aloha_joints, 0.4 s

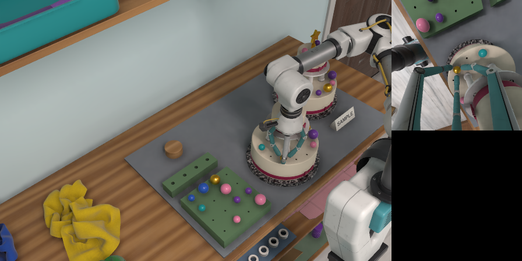R joints 108 46 -96 128 -82 90 -45, 356 -119 125, 4 -5 -100, 59 -80 6, 25, tips 0 -19 199, 16 10 200, -17 10 200. Torso joints 313. Camera -177 645 1158, 56 -44 -71, -65 -76 -4
[1.894, 0.800, -1.682, 2.232, -1.431, 1.569, -0.789, 0.15, 0.000, -0.019, 0.199, 0.016, 0.010, 0.200, -0.017, 0.010, 0.200, 0.313]

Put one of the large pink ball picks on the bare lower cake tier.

[1.922, 0.725, -1.652, 2.213, -1.376, 1.583, -0.683, 0.16, 0.000, -0.020, 0.199, 0.017, 0.011, 0.200, -0.018, 0.010, 0.200, 0.313]
